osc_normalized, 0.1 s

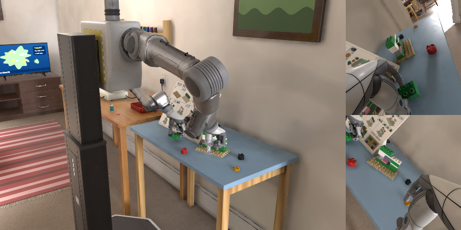R 330 -360 112, 0 0 -100, 95 30 0, 24, tips 15 23 122, 17 79 123, 7 47 80, -11 44 71. L 425 57 30, 0 0 -100, -55 83 0, 13, tips 16 -30 121, 22 -70 123, 7 -47 73, -11 -44 64. Base. Camera -511 -1299 687, 53 79 -31, 83 -56 -1

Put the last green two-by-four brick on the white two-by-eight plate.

[0.000, 0.000, 0.000, 0.000, 0.000, 0.000, 0.54, 0.000, 0.000, 0.000, 0.000, 0.000, 0.000, 0.000, 0.000, 0.000, 0.000, 0.000, 0.000, -0.002, 0.001, 0.138, 0.000, 0.000, 0.105, 1.00, 0.008, -0.002, 0.004, 0.000, 0.000, 0.000, 0.000, 0.000, -0.006, 0.000, -0.003, -0.011, 0.000, 0.000, 0.000]
